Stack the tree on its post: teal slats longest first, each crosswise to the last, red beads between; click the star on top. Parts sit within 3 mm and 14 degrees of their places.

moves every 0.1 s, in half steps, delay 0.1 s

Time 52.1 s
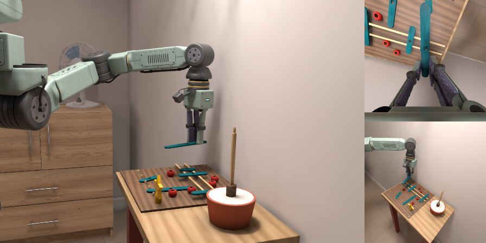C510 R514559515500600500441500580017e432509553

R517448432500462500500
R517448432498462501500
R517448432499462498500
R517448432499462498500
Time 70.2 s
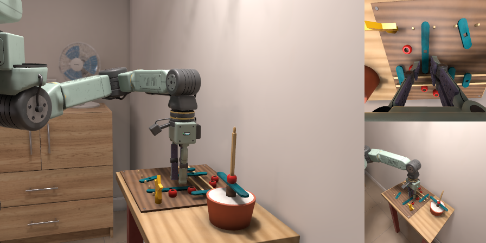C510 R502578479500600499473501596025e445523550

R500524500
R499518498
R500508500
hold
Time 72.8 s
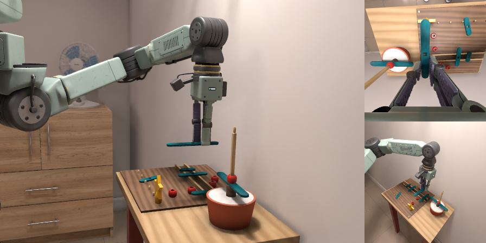C510 R516545461499600500473500596017e462506533

R543422448
R551436437500502500500
R556454431
R553478438
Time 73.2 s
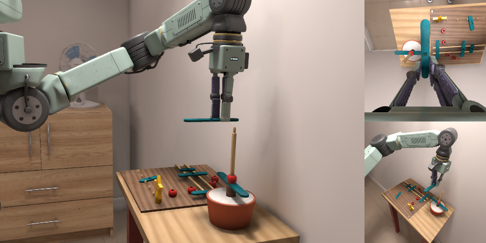C510 R526529449498600500474500596017e471498517

R547496445500500497500
R531510462
R520516477
hold
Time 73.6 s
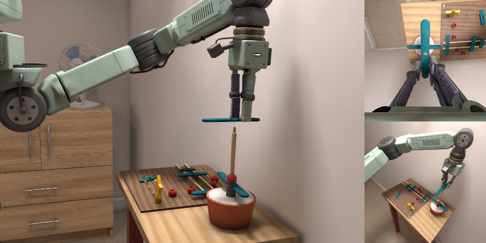C510 R534529439499600500474500596017e477496503

R502504499
hold
hold
R504504502500500503500
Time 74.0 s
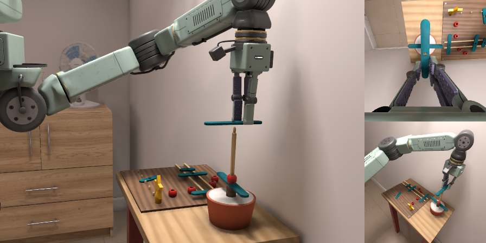C510 R535530438499600500473500596017e478497502

R507508502499502506500
R506514501498502504500
R500516500
R498514501
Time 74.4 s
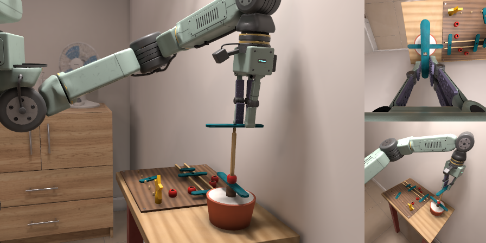C510 R536532438497600499474500597017e479498501

R500514500
R502516499
R500516500
R500516500
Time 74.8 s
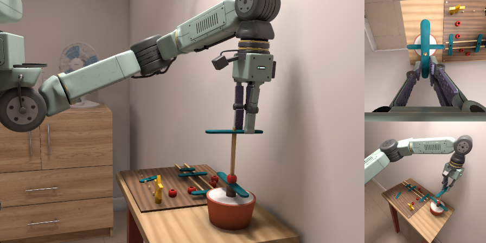C510 R536535438497600499474500597017e479500503

R500522500
R501532502
R500544500
R500554500
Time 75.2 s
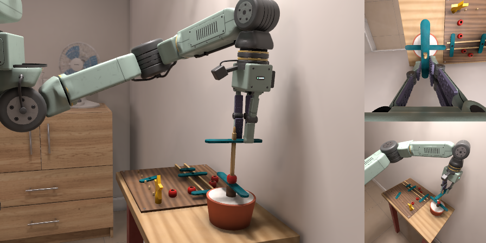C510 R536541438497600499474500597017e480502504

R500562500
R500558500
R500550500
R500538500
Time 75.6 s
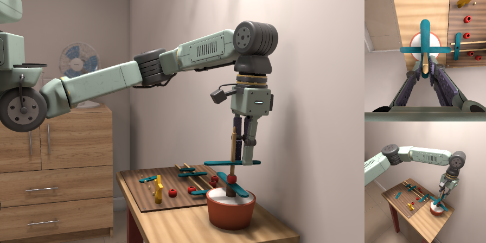C510 R536554439497600499474500597017e481509507

R500526500500500500516
R500514500
hold
hold
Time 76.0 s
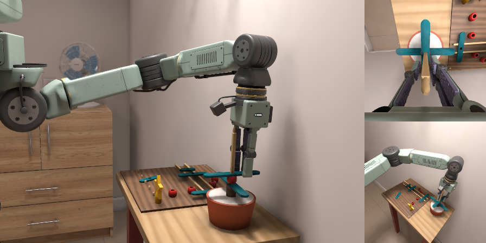C510 R536558438497600499474500597032e481511508

hold
hold
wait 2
R500478500
R500452500
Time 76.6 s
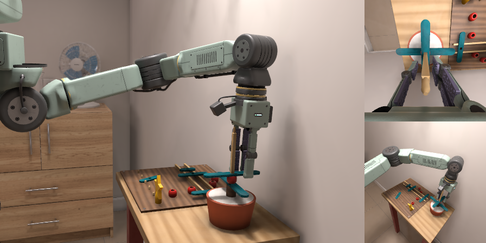C510 R536557439497600499474500597034e481511508

R500424500
R498408501
R497402502
R492404506
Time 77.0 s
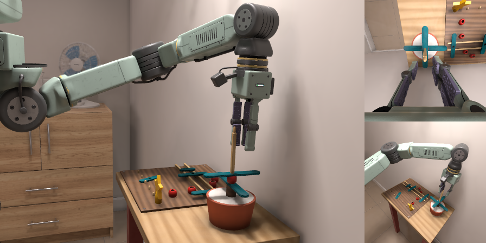C510 R536538439497600499474500597034e479502504

R479420516502500499500
R466450525
R450490537
R439528545500500500500
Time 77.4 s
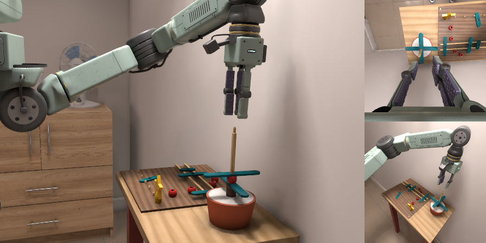C510 R530526443498600500474500597034e476496505

R436558548500500500500
R438574544
R441584541500500500500e461536574
R445586541
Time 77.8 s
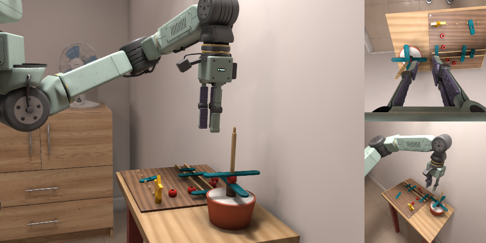C510 R515541453499600500474500597034e467502526

R445584541500500500500
R444584539
R446582538500502500500
R449578535
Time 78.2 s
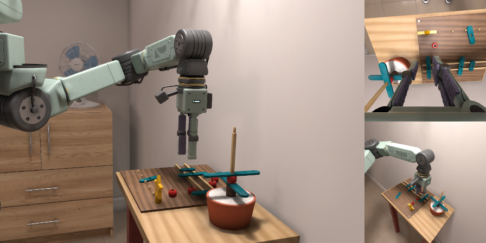C510 R505557461500600500475500597034e460509536

R459568528
R471554521500500500500
R486540511
R495530504
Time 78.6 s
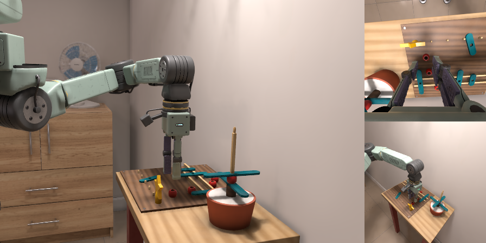C510 R497570466500600500475500597034e452517544

R500516500
hold
hold
R500510500
R500524500
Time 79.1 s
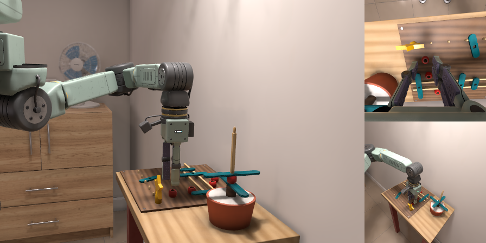C510 R497573466500600500475500597034e452519545

R500534500
R500534500
R500528500
R500520500
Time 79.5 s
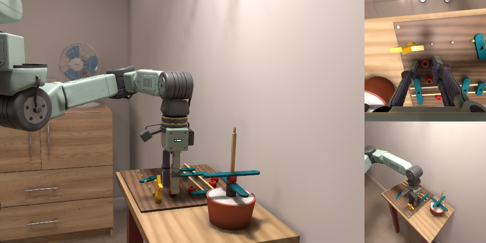C510 R497579466500600500475500597034e452522545

hold
R500502500
hold
R500500500500500500481
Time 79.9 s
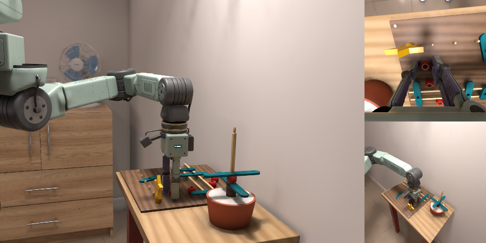C510 R497582466500600500475500597034e453523545

hold
hold
hold
hold
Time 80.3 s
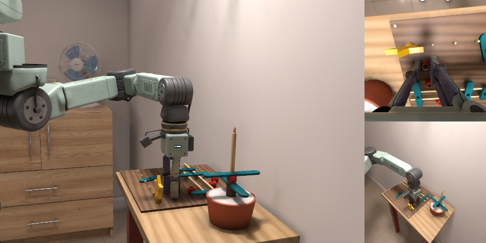C510 R497582466500600500475500597020e453523545

hold
hold
R500500500500500500492
hold
hold
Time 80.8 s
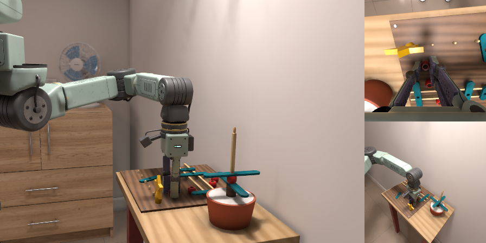C510 R497582466500600500475500597020e453523545

hold
hold
R500480500
R502458499
R511440492
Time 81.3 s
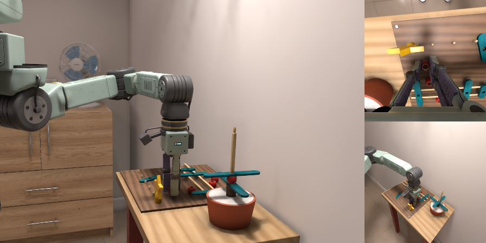C510 R497579466500600500475500597020e452522545

R521428482
R531420475
R537416470
R539410466
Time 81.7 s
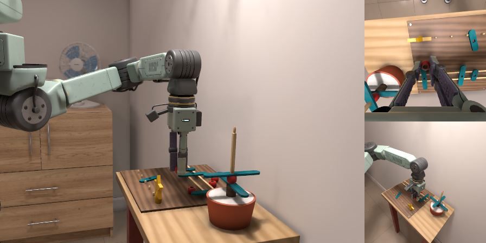C510 R503561461500600500475500597020e458512539

R539412466
R539410466
R541410467
R544416465
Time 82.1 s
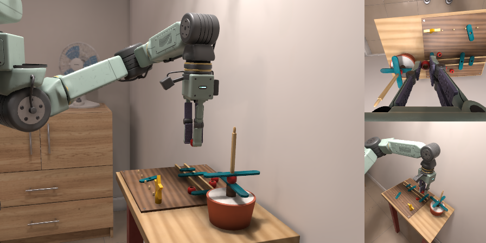C510 R510544455500600500475500597020e463505531

R547420460
R557438453
R562458449
R559482451
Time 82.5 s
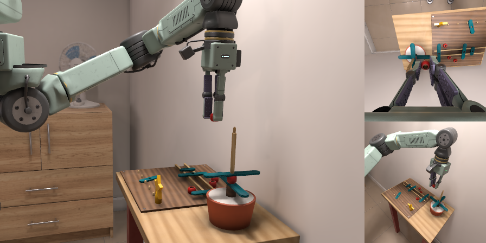C510 R521528446499600500475500597020e470497517

R552500456
R539510471
R521514484
R508510494
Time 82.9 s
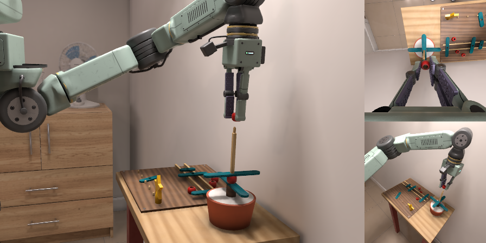C510 R531528438500600500475500597020e477496504

R503506498
hold
hold
R492504499
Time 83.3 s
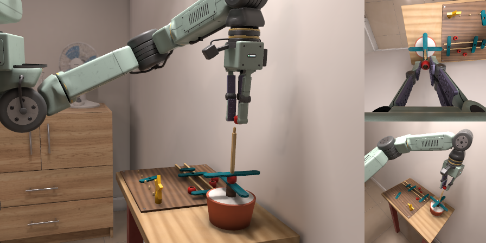C510 R532529437500600500475500597020e477497503

R485508496
R488510497
R496512498
R500514500
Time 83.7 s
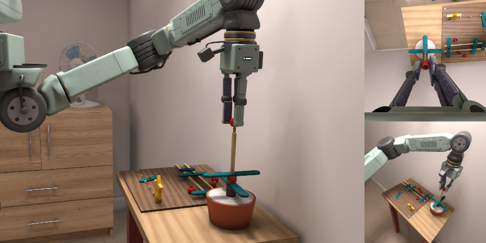C510 R529530437500600500475500597020e477497505

R500516500
R500516500
R500516500
R500516500
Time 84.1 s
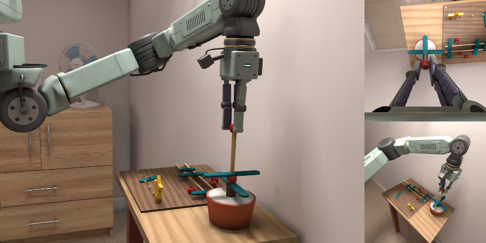C510 R529534437500600500475500597020e477498506

R500518500
R500528500
R500540500
R500552500
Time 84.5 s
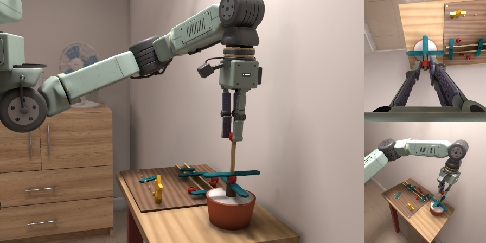C510 R529539437500600500475500597020e478501507

R500558500
R500558500
R500550500
R500538500
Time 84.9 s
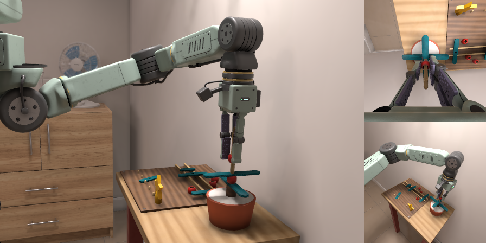C510 R529551437500600500475500597020e479506509

R500524500500500500514
R500512500
hold
hold
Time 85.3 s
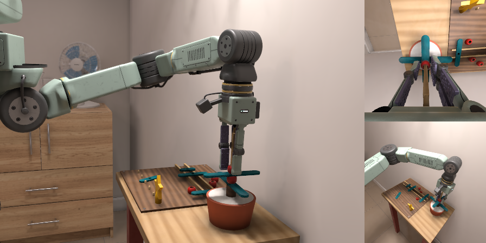C510 R529556437500600500475500597030e479509510

hold
hold
R500478500
R500452500
R500426500502498499500
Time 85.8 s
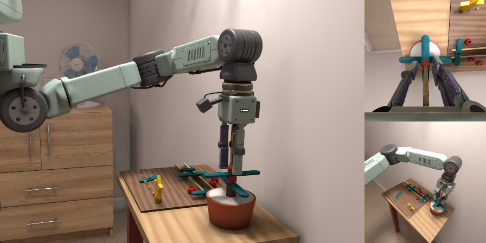C510 R529554437500600500475500597034e479508510

R500408503
R498402507501496502500
R495406514
R493430530500498500500
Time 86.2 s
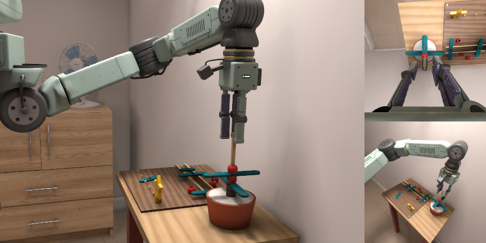C510 R529536437500600500473500596034e477500507

R489462548
R485506564500498500500
R483546568e470518567
R485576564501496502500
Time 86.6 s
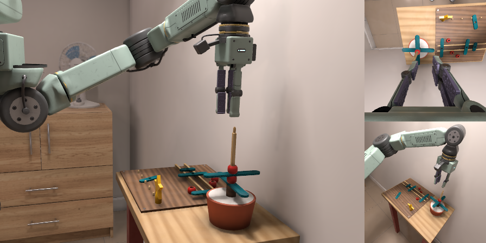C510 R527527446500600500472500596034e473496512

R486584555501496502491
R488592551
R487596550500498500500
R488592544500496500500
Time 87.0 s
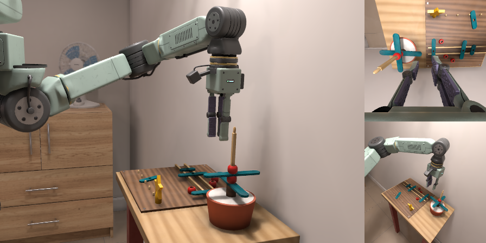C510 R524545459500600501470499595027e467504526

R489592538
R494582525500498500500
R498568511500498500500
R500550503
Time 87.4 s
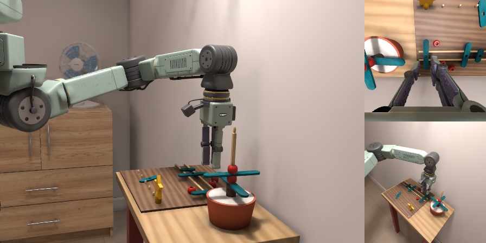C510 R522565467500600501468499595025e463514534

R498532501
R500514500
hold
hold
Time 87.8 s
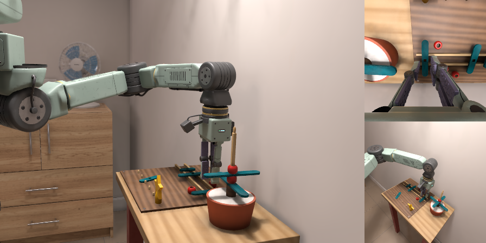C510 R521572467500600501468499595025e463518535

hold
R500510500500500500504
R500520500
R500528500497500500500
R498528501
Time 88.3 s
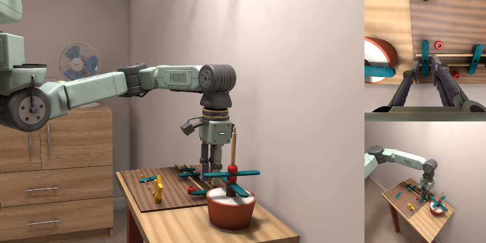C510 R522574467500600501468499595029e463519536

R498524501
R500516500
R500508500
hold
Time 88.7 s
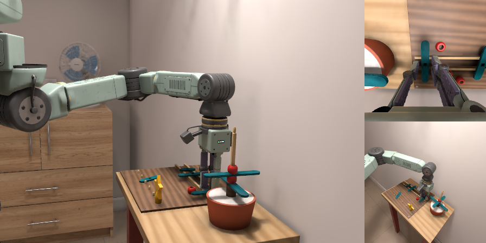C510 R521579468500600500468500595029e463522536

R500500500
R500500500500500500484
hold
hold
hold
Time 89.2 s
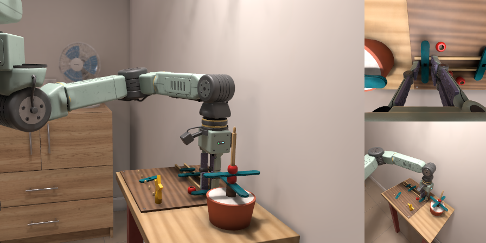C510 R521580468500600500468500595025e463522537

hold
hold
hold
R500500500500500500490
hold
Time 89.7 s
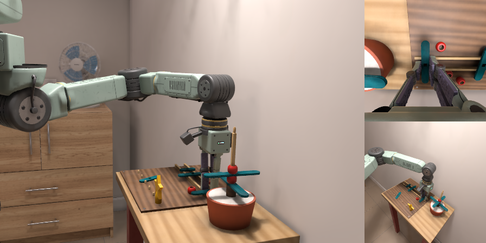C510 R521580468500600500468500595018e463522537

hold
hold
hold
R500482500500496500500
